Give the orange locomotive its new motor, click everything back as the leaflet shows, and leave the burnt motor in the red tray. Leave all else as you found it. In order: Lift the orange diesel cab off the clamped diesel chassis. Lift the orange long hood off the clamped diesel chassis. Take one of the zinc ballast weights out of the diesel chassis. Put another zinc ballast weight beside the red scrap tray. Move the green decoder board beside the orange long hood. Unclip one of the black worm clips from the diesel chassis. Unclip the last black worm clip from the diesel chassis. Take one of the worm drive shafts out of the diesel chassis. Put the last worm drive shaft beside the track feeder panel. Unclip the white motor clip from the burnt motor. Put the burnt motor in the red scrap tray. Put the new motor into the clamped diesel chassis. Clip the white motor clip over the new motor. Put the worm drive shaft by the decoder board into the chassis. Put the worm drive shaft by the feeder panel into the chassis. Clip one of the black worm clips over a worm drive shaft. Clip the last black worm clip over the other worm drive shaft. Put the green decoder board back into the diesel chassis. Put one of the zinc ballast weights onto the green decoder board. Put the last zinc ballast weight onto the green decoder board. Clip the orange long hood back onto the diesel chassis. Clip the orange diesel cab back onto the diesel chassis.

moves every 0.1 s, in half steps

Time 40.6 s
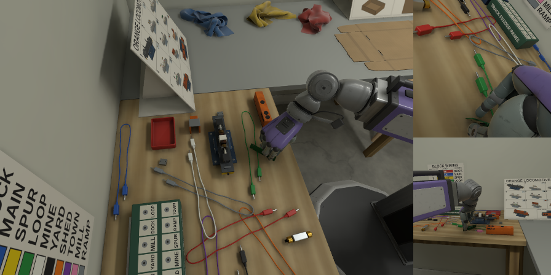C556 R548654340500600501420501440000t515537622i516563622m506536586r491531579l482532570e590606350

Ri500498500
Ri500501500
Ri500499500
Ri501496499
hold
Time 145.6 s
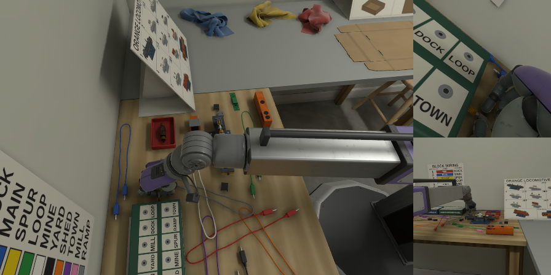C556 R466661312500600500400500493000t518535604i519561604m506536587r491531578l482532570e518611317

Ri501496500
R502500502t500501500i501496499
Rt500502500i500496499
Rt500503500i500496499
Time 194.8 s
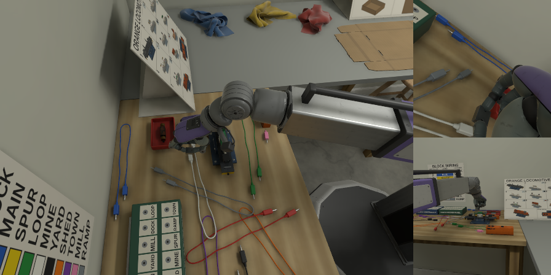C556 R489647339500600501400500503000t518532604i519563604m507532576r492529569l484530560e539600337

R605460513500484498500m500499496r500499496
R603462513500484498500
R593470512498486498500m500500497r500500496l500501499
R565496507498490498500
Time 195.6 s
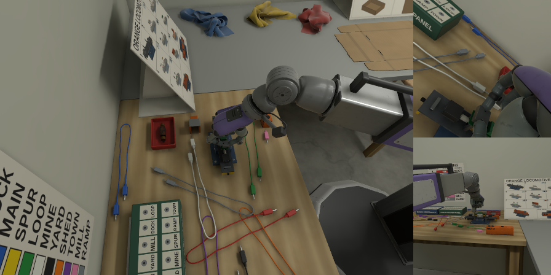C556 R511644342500600500400500492000t518532604i519563604m507533570r492529565l483531556e563596342

hold
hold
R500502502
R500506502
R502510502
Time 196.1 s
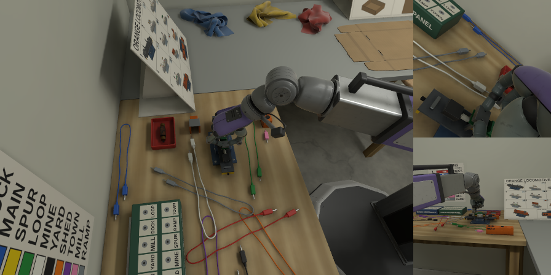C556 R511645342500600500400500492000t518532604i519563604m507533570r492529565l483531556e562597342

R502510500
R502510500
hold
hold
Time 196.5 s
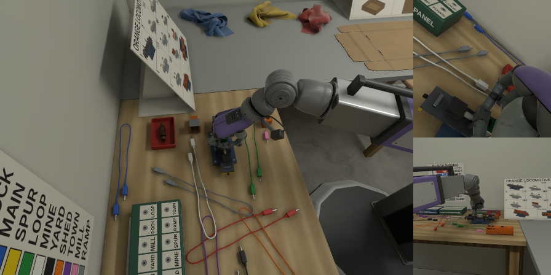C556 R511646342500600500400500492000t518533604i519563604m507533570r492529565l483531556e563599342

hold
R500500502t500503499i500497499
R500500500500498502500t500500499i500501500r499500500
Rt500499500r500500501
Rr501500500
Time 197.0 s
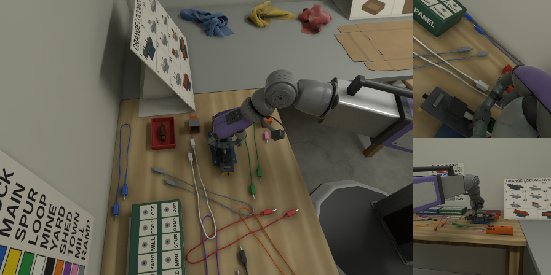C556 R511646342500600500400500491001t518532603i518564604m507533570r492529565l483531556e563599342

Rt500498500i500501500r500500499
Rt500498500r500500499
R502498502t499494501i499505501m500500501r499500500l500500501
R502494502t499492501i499507501m500501508r500500504l499500506
R502480500m500502509r500499506l500499507
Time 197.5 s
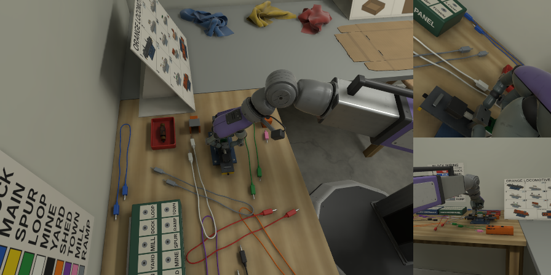C556 R511646342500600500400500491010t517526604i518569605m507533572r492529566l483531558e563599342

R502466502t500497500m500502509r499502508l500501509
R513454515500498500500m499503508r499502506l500501504
R525452532m499502507r499502505l500501503
R536460543500498500500m499501506l500501502
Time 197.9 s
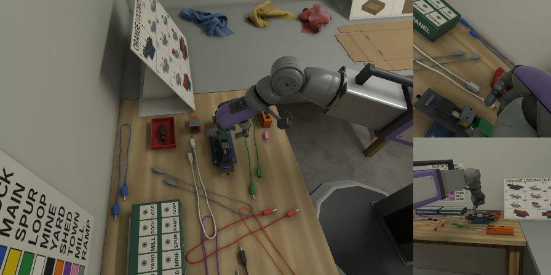C556 R514638345500600500401500490016t517523604i517572605m506536583r491530575l483531565e565592345

R538476547500496500500r500501503l500501505
R531486540
R522492526500498498500
R511496513
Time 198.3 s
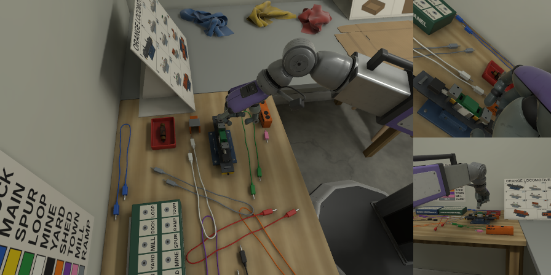C556 R519634353499600500401499488016t517523604i517572605m506536586r491531578l482532569e571589352

R504498506m500501500
hold
hold
Rt500499501i499501502
Rt501495507i498508508
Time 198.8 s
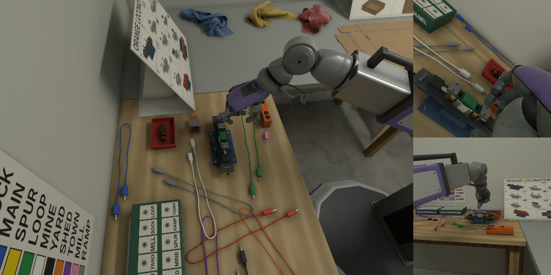C556 R520634354500600500401500488017t517523605i517573607m506537586r491531579l482532570e571589352

Rt502485514i498519513
Rt500474516i499524511
Rt496473511i500519506
Rt497482504
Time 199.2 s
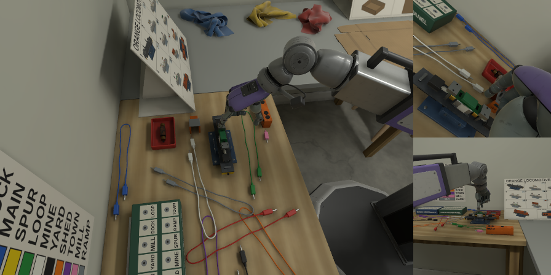C556 R520634354500600500401500488058t516495622i515599620m506537586r491531579l482532570e571589352

Rt498491500i500506499
Rt500497500
hold
R504498504t500504500i500496501
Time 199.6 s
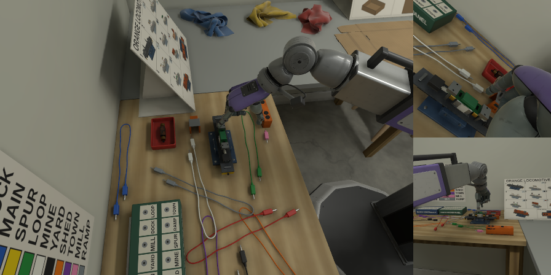C556 R520634354500600500401500488065t515490622i515603619m506537586r491531579l482532570e571589352

R511500511t500508499i500492502
R520502522t500510500i500491503
R526502528500502500500t500511500
R533502535t500511500i500495501
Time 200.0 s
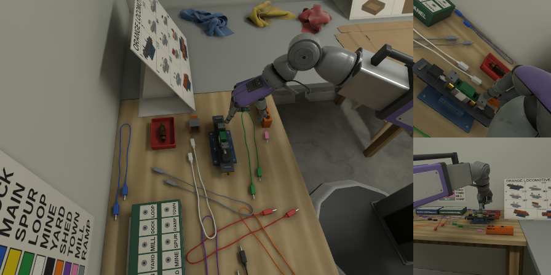C556 R524635358500600500401500488050t516500622i515594621m506537586r491531579l482532570e574589355

R538504541500502500500t500510500i500493501
R540506545500502500500t499509500i499491502
R542506547500502500500t499507500
R544506547500502500500t500506500i500492501
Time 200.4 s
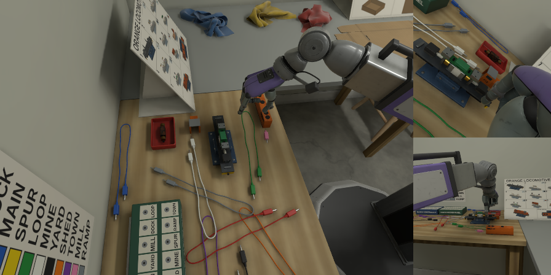C556 R533636368500600500401500490033t515513622i515585623m506537586r491531579l482532570e581590362

R544506547500502500500t500504500i500491500
R542504547500502500500t500504500i500489500
R542504547502504500500t500505500i500492500
R542506547t500506500i500498500
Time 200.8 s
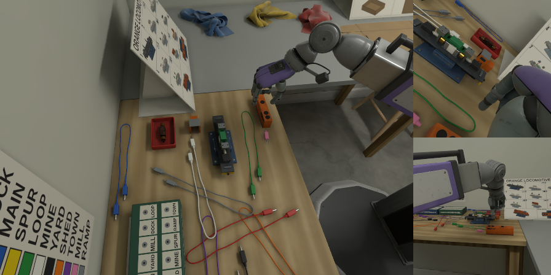C556 R541637377499600500400499492023t515517622i515574623m506537586r491531579l482532570e590592370

R540508543500502498500t500502500i500499500
R531512536t500500499i500493499m500499499r500500498
R522520524t500499500i500498500m500499500r500500499
R513524513t500503500
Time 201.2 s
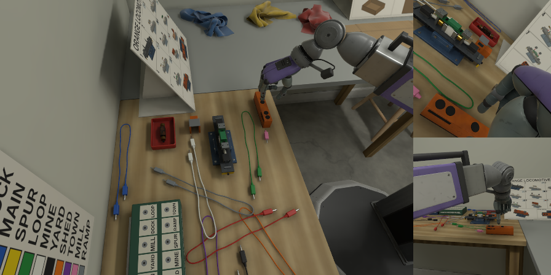C556 R548641385500600500400500493018t515520622i515570623m506536586r491532578l482532570e595594375

R504520504t500504500i500499500
R500512500t501509498i501493499m500499497r500499497l500500498
R500504500t500501500i500501500m500501500r500500499l500501501
Rm500501501
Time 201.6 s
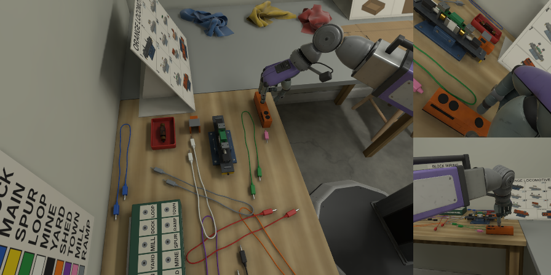C556 R548643385500600500400500492012t515525621i516568623m506536585r491531577l482532569e595597376

Rr500500501
hold
R496506498l500500501
R488518499
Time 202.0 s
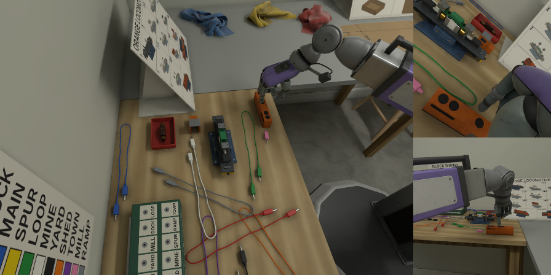C556 R548644385500600500400500493016t515523622i515571623m506537587r491531579l482533570e595597376

R484528499
R488532499500502500500
R494530499
R500526498
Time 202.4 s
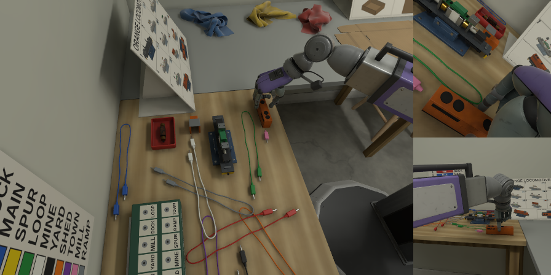C556 R545651385500600500400500493016t515523622i515571623m506537587r491531579l482532570e593602376

R502518500
hold
R500502500
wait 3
Rt500502500i499499500
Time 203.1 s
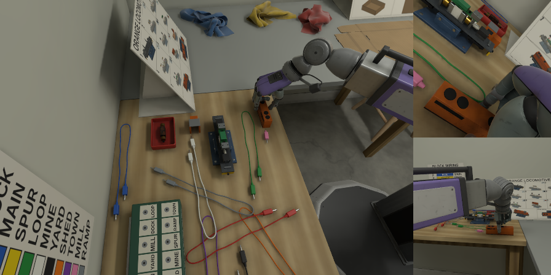C556 R545653385500600500400500493016t515523622i515571623m506537587r491531579l482532570e593604375

Rt500506500i500495500
hold
Rt500505500i501494500
Rt500504500i500495499
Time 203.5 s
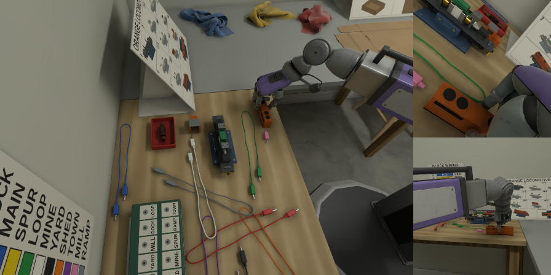C556 R545653385500600500400500493008t515528622i516567623m506537587r491531579l482532570e593604375

Rt500500499i500499500
Rt501508497i501491498m500499498r500500498l501500499
Rt502517494i503483496m500498496r500499496l501499496
R500494500t503523492i504477494l502499496
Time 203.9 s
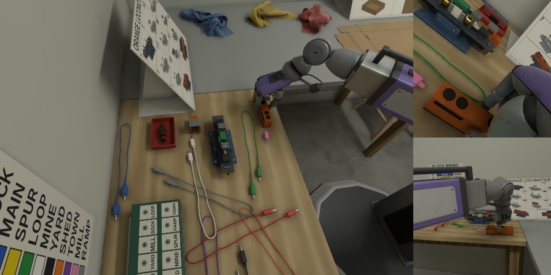C556 R545653385500600500400500493005t515529621i516564622m506535584r492531576l482532568e593604375

R500476498t502522492m501498496r500499496l502499496
R493458491m501498496r500499496l501499496
R473452466m501498496r500499496l501499496
R453458442m500499496r500499496l501499496
